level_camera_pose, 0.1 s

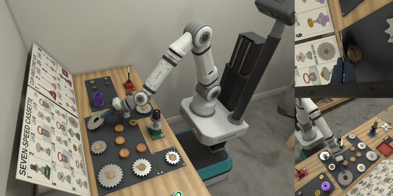R -199 709 666, -85 52 -7, 52 86 4, 2. Camera 762, 2 66 75, 100 -3 0
R450677416415552493552586504002

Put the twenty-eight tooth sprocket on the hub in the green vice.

R450677416413548493548588503000
